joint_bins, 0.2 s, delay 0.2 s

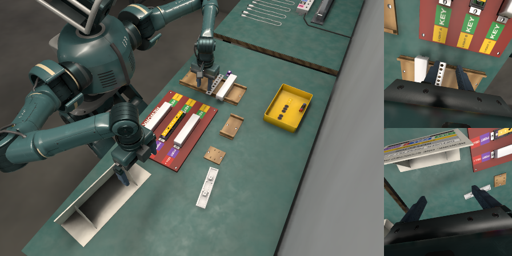R joints 116 51 -96 94 -72 104 -136, 459 -269 994, 0 0 -100, 0 100 0, 110. L joints 110 64 -110 128 -84 83 -23, 352 245 839, 0 -1 -100, -100 -9 1, 40. Torso joints 258. Base. Camera 810 -506 1682, -35 50 -79, 83 56 -1

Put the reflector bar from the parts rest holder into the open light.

128 128 128 128 128 128 128 255 122 143 126 121 120 127 107 93 128 128 128 128
